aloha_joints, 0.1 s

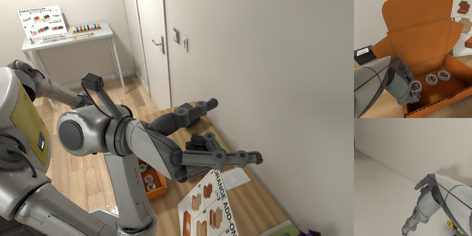R joints 41 49 11 137 -11 -104 121, 512 -506 692, 99 -10 12, -10 -100 -1, 74, tips 9 -10 133, 16 112 134, 6 47 81, -11 43 71. L joints 25 34 -78 122 -11 -70 102, 435 -14 41, 4 -41 -91, -100 1 -4, 24, tips 14 -21 134, 16 -74 135, 6 -48 67, -10 -46 59. Torso joints 849. Base. Camera 364 -690 908, 27 70 -66, 92 -39 -4
[0.430, 0.586, -1.366, 2.136, -0.194, -1.225, 1.774, 0.23, 0.014, -0.021, 0.134, 0.016, -0.074, 0.135, 0.006, -0.048, 0.067, -0.010, -0.046, 0.059, 0.711, 0.849, 0.200, 2.391, -0.187, -1.822, 2.119, 0.71, 0.009, -0.010, 0.133, 0.016, 0.112, 0.134, 0.006, 0.047, 0.081, -0.011, 0.043, 0.071, 0.849, 0.000, 0.000, 0.000]

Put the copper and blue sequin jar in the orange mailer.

[0.415, 0.587, -1.362, 2.103, -0.167, -1.172, 1.791, 0.32, 0.013, -0.016, 0.134, 0.016, -0.083, 0.135, 0.007, -0.047, 0.073, -0.011, -0.043, 0.067, 0.714, 0.849, 0.198, 2.385, -0.187, -1.819, 2.120, 0.71, 0.009, -0.010, 0.133, 0.016, 0.112, 0.134, 0.007, 0.047, 0.081, -0.011, 0.043, 0.071, 0.848, 0.000, 0.000, 0.000]
